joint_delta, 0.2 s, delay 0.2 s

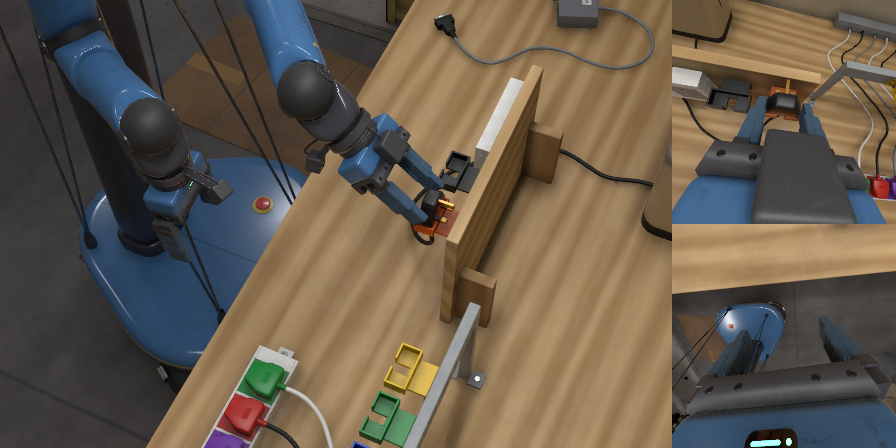R joints 32 -17 130 5 -109 144, 305 -336 982, 11 3 -99, 9 -100 -2, 94. L joints -50 38 62 -38 -69 54, 614 -220 1074, 75 1 -66, 0 -100 -1, 48. Torso joints 803. Base. Camera 903 -990 2241, -27 49 -83, 90 43 -4

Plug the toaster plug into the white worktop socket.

R500499501500500500500 L489487574508447469490 B500500500
